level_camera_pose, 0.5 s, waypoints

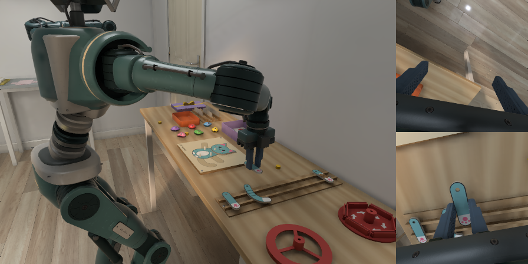R 182 403 732, 0 100 0, 90 0 44, 23. L -428 202 1339, 0 100 0, -64 0 77, 110. Base. Camera 469, 0 37 93, 100 -1 0
R546601433500600500590500544023 L393551585500600500436500577110 B500500500

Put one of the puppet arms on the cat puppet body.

R523602465500600500584500555018 L393550585
